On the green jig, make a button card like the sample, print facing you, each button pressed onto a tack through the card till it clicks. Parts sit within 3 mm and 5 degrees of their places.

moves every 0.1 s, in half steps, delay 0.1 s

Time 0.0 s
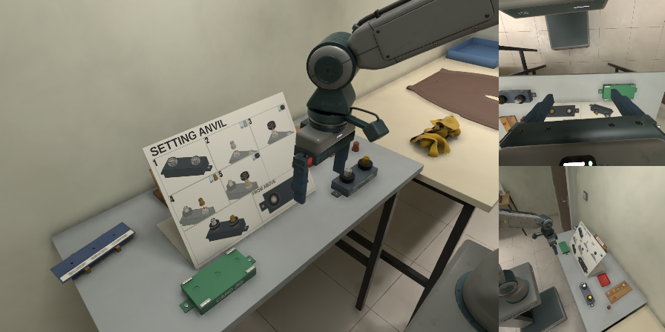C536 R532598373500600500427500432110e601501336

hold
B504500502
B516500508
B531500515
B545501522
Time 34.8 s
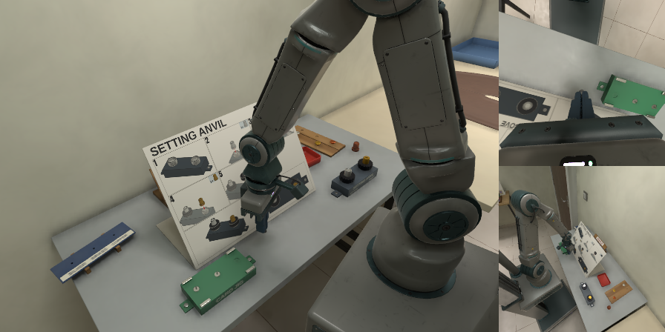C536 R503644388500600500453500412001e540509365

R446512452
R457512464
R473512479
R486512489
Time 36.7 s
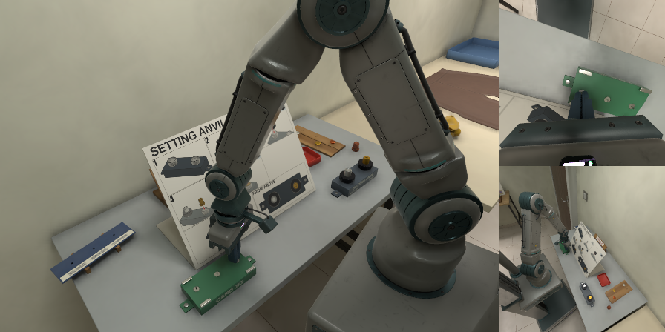C536 R489652376500600500453500412001e527515360

R500504500499500499511
hold
R500504500500500500500
R500500500
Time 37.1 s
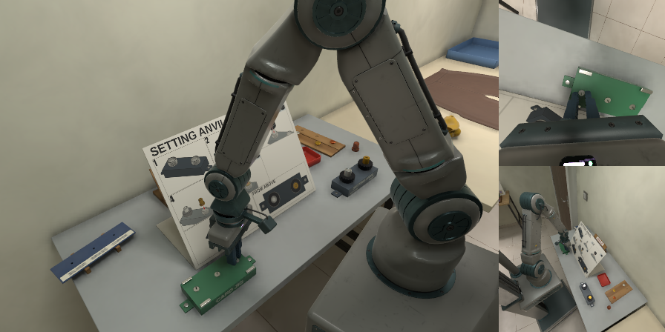C536 R489653376500600500453500412012e526516361

R500494500
R500486500
R500474500
R499464499
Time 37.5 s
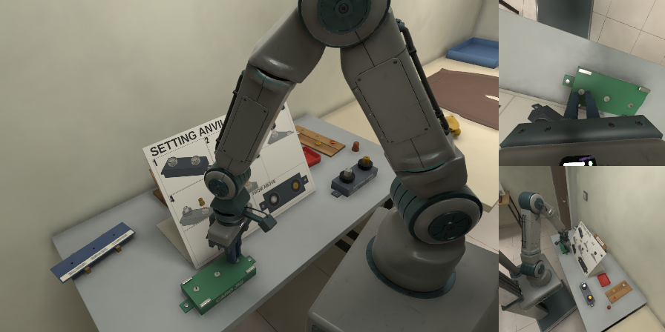C536 R489651376500600500453500412012e527515360

R484454493500496500540
R463446483500488500540
R443452475500478500540
R430470471500468500523
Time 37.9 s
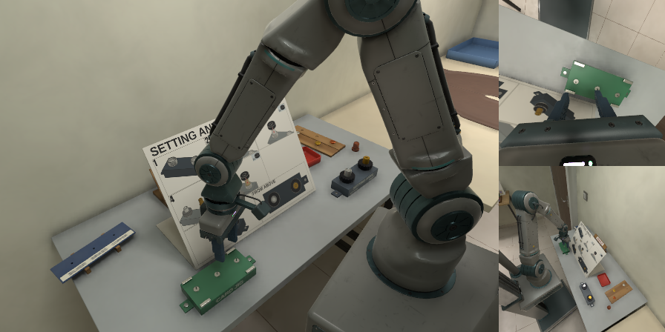C536 R483641374500600500459500409058e533512358

R423488467500462500500
R422498465500462500500
R423502467500462500500
R422506471500462500500
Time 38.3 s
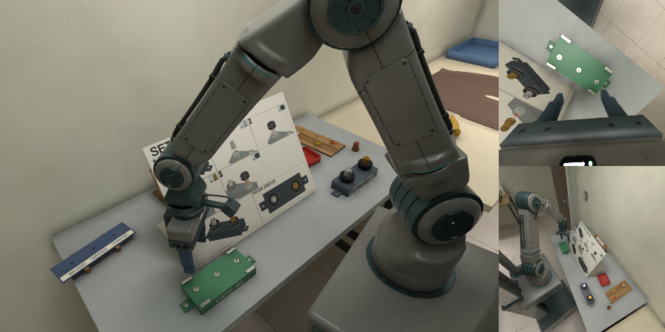C536 R467638367500600500484500401072e528515356

R421508475500462500500e449536492
R418510484500460500500
R416510494499460501500
R417510505500462503500
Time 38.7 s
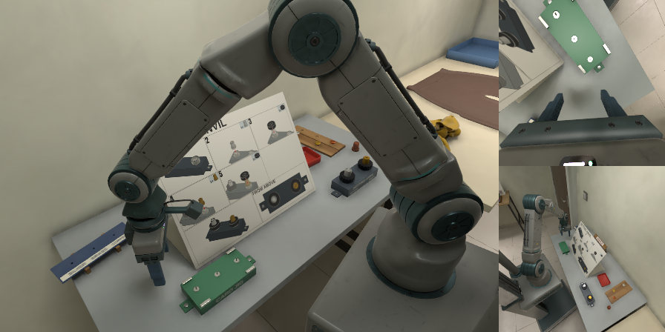C536 R450640362501600500513500401072e517522355

R420510516500464503500
R422508522500462500500
R425508533500462500500
R428510542499462501500
